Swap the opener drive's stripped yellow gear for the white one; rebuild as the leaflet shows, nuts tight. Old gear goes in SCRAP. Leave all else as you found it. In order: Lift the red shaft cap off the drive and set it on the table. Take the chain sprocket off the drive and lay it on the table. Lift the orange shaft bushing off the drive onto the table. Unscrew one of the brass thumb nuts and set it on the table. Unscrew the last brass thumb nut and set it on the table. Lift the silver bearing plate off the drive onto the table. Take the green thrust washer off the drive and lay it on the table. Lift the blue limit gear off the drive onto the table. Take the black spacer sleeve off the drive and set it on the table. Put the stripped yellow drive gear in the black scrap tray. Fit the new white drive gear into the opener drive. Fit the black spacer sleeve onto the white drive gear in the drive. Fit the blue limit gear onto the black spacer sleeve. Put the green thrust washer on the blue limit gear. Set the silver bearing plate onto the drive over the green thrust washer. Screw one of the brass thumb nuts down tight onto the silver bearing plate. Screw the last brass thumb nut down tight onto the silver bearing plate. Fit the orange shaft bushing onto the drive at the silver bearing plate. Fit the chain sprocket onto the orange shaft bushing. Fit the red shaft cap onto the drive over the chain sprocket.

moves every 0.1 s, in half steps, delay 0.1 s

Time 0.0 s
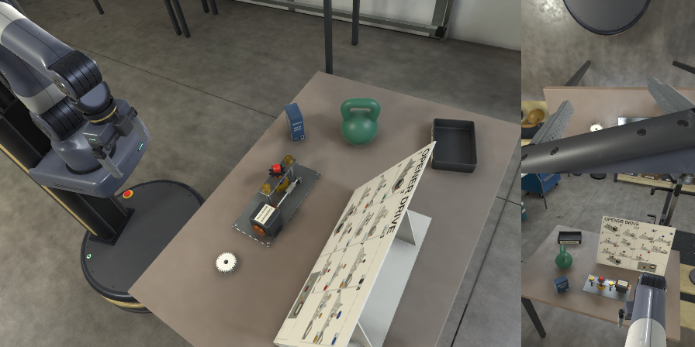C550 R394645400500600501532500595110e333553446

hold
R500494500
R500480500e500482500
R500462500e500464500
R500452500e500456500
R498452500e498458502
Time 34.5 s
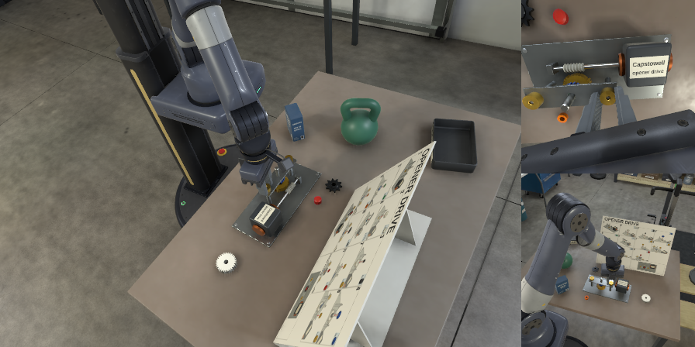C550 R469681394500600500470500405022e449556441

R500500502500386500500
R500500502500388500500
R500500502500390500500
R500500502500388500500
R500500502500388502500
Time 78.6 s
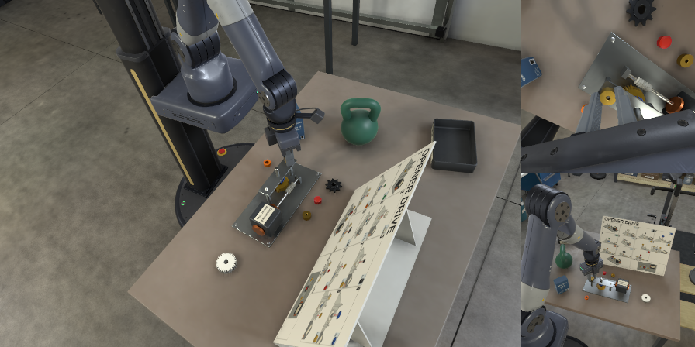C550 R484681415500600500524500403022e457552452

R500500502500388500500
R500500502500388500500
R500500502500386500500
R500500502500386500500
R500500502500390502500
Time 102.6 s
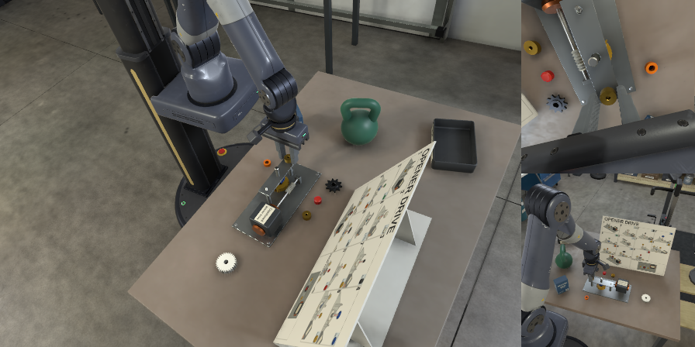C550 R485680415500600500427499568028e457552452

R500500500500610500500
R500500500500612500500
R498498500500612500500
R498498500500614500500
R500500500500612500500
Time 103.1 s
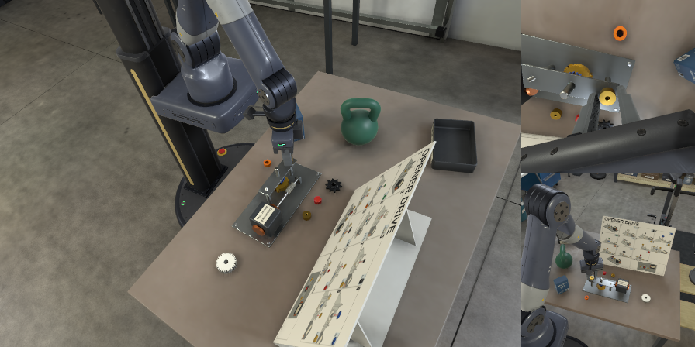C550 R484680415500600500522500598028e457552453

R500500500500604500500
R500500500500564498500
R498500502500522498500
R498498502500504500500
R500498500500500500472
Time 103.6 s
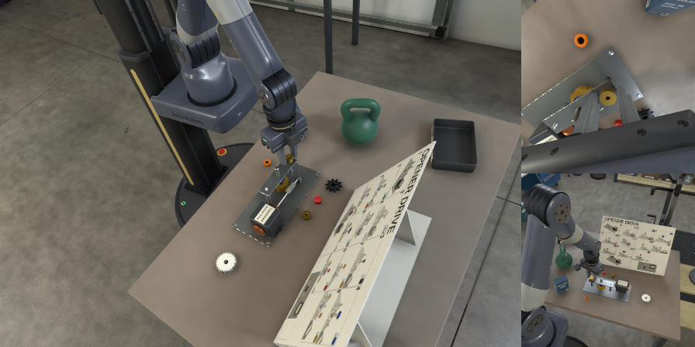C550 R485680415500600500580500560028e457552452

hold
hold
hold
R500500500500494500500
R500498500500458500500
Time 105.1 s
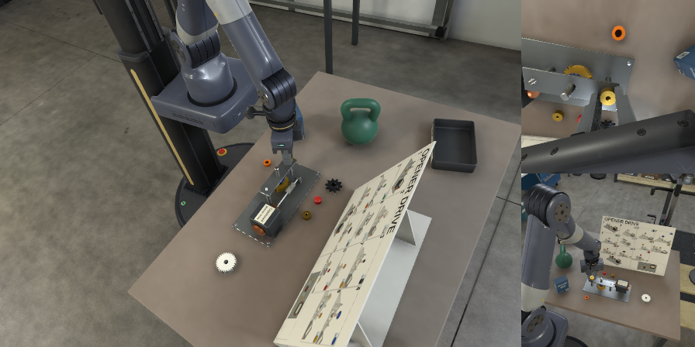C550 R484680415500600500515499599022e456552453

R500500502500396502500
R500500502500396502500
R500498500500394500500
R500496502500396500500
R500494502500402500500
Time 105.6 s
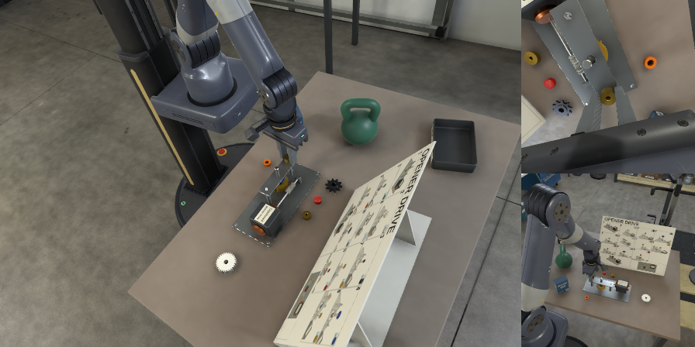C550 R485680415500600500422500562022e456552453

R498496502500438500500
hold
hold
hold
R500486500
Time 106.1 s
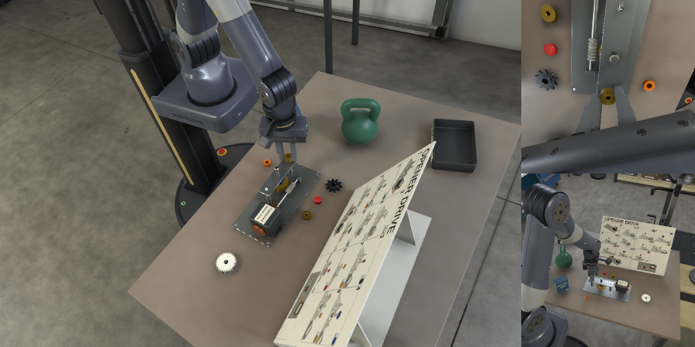C550 R484679415500600500402500520022e456551453

R500472496
R499464476500506500500
R498468449500514500500
R498482419500520500500
R498498401500522500500
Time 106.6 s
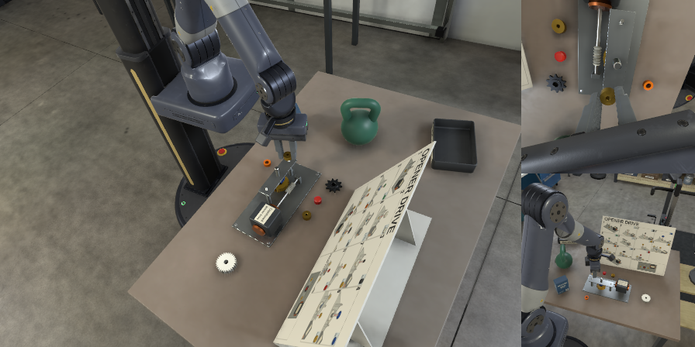C550 R485673410500600500403500525022e454550454

R497512391500524500500
R497520391500524500500
R498532397498522500500
R500546403498524500500
R499566425498524500500
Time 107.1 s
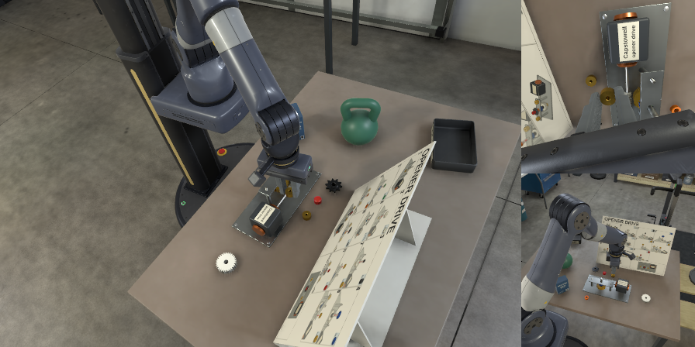C550 R484677382500600501411500545022e456561437

R498582445498522500500
R499574472498514500500
R499556492498508500500
R500532500
R500516502
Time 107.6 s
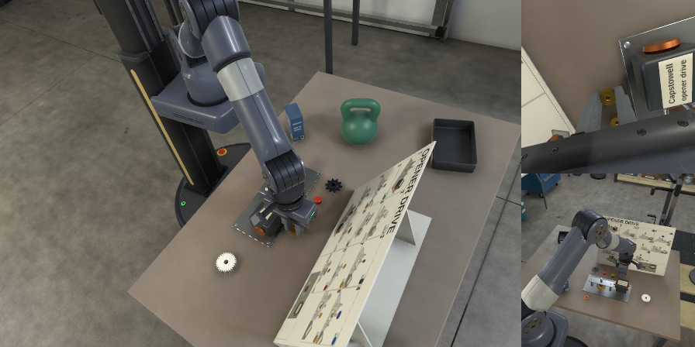C550 R484695369500600500419500559022e460577423

R500504502
R500504502500500500511
hold
R500502502
hold
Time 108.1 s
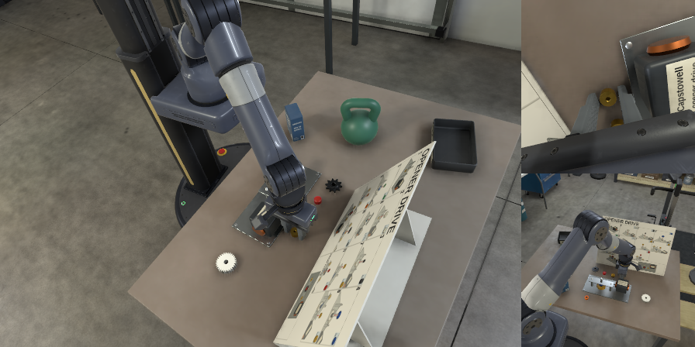C550 R484698369500600500419500559033e460578422

hold
hold
R498482502
R498460502500500500513
R500432504
R497414510
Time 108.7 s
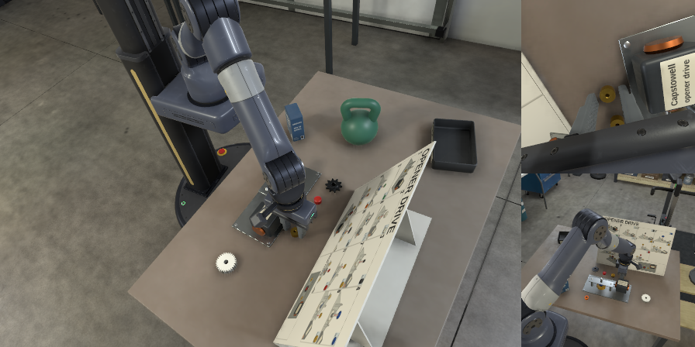C550 R484694369500600500419500559035e459576423

R492410533
R487422559
R482444580
R479464594
R478478602
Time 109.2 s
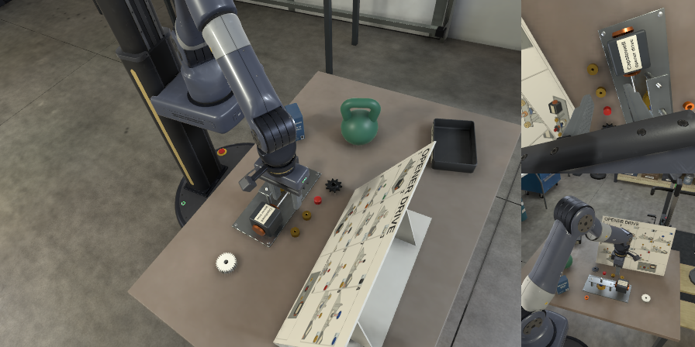C550 R482674380500600500419500559046e454560438

R480490598
R483508578
R487524561
R492548531
R499562510
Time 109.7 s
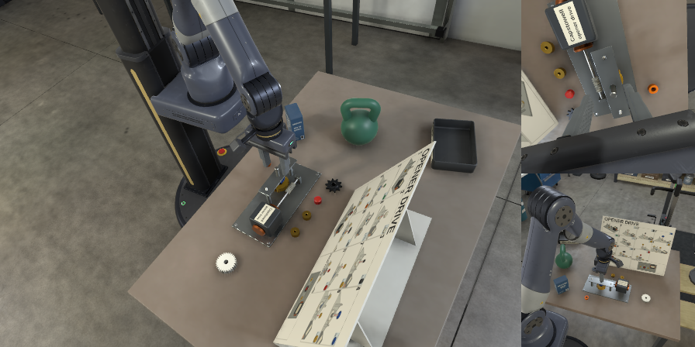C550 R477673403500600500419500559046e451551451

R500546500
R500518500
R500502500
hold
R500500500500500500460
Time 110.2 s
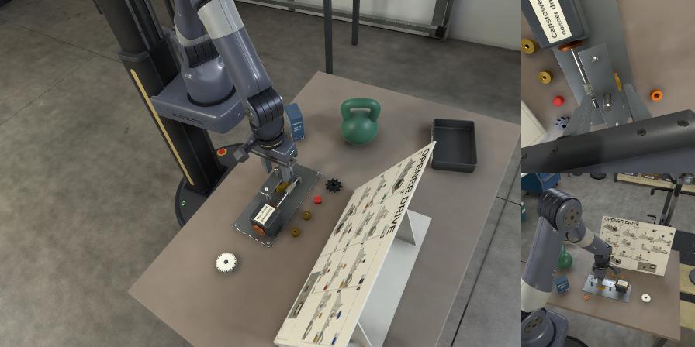C550 R477683404500600500419500559046e454554446

R498498500500500500460
R498498500500500500460
hold
hold
R500500502500500500461
hold
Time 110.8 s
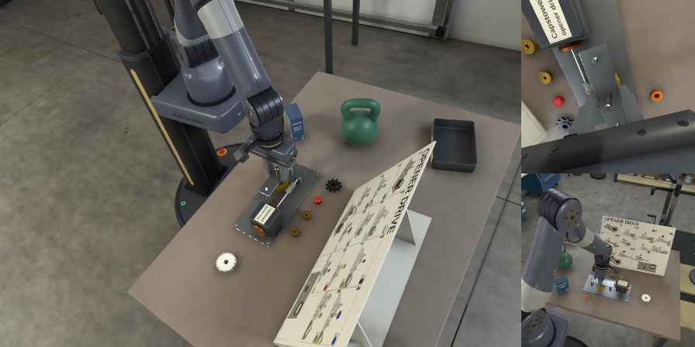C550 R477683404500600500419500559034e454554446

hold
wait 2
R498482500
R498462500
R500454500
R500458502
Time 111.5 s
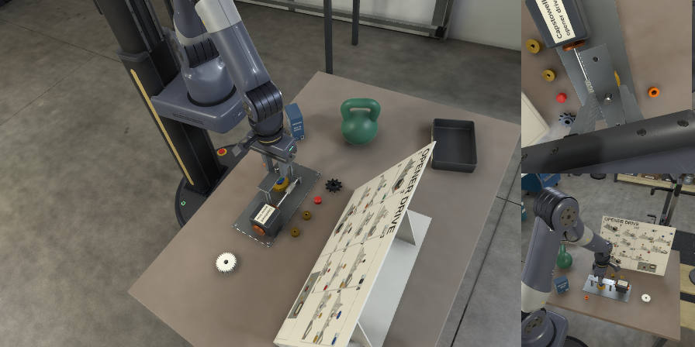C550 R477678404500600500419500559034e452553448

R500476502
hold
hold
R498498500
R498498500
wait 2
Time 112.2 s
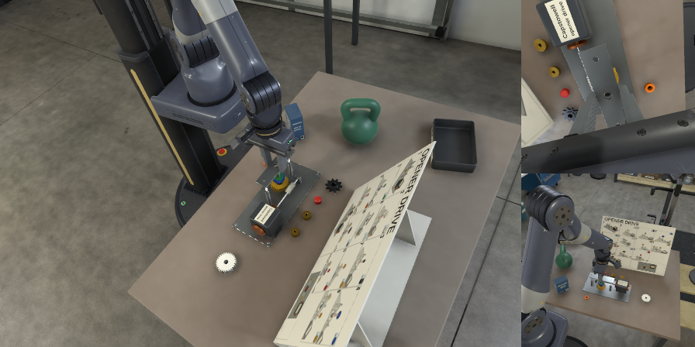C550 R477673404500600500419500559034e450550452

R498500500
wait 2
R500498500
R492496501
R475494503
R449498504
R423506507
R412524508
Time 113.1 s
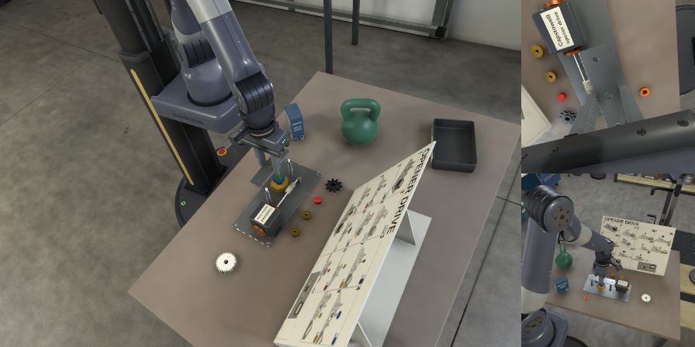C550 R471673405500600500419500559034e448549452

R414546508
R429566508
R451582506
R475578503
R490564501
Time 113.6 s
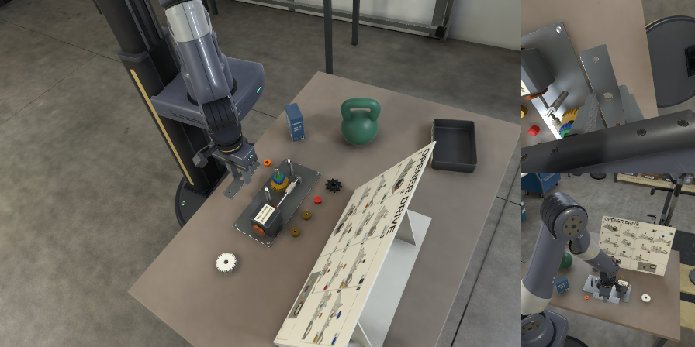C550 R452687407500600500419500559034e442553443

R498540502
R500520500
R500508500
R500504500
R500502502500500500511
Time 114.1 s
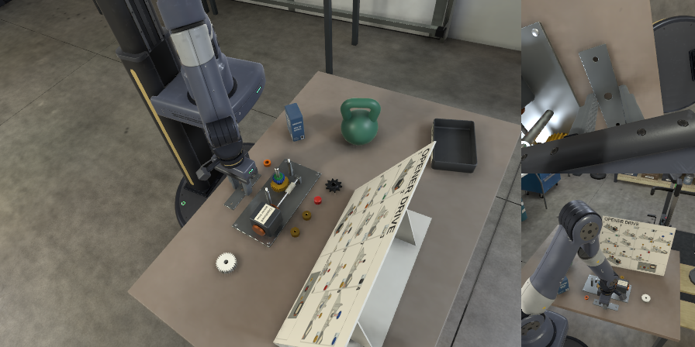C550 R450697407500600500419500559034e443559434

hold
hold
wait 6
R502500500
hold
hold
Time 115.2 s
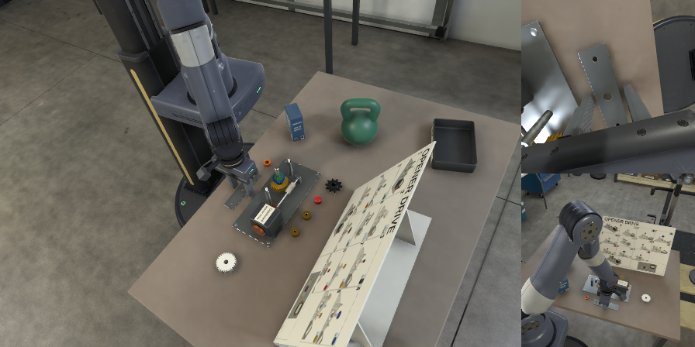C550 R451698407500600500419500559045e444560434

hold
R500478502500506500500
R500454502500514500500
R504438500500524500500
R508432499500534500491
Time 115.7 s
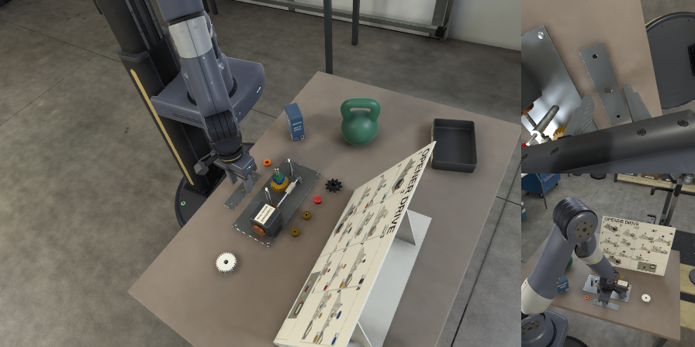C550 R451691407500600500424500565045e443557438

R516432498500538498500
R525436497500538498500
R537442496500538500500
R545450497500536500500
R553460496500536500500
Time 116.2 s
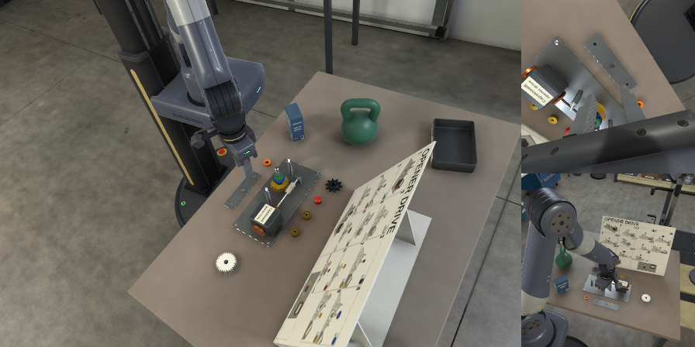C550 R458675406500600500450500587036e441548452

R561470495500538500500
R565482494500538500500
R563492495500536498500
R549508496500530498500
R532520498500524498500
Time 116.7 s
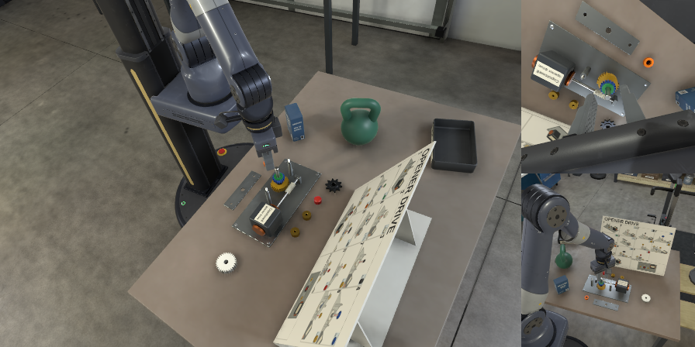C550 R474669405500600500482500598036e447548455

R514514498500514500500
R504504500
hold
R500500502500500498500
hold
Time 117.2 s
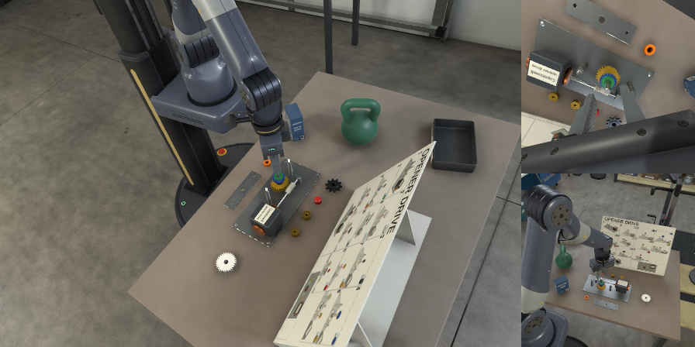C550 R477672404500600500491500600036e450550453

hold
R498492500500516500500
R498486500500530500500
R498486500500536500500
R500490500500538500500
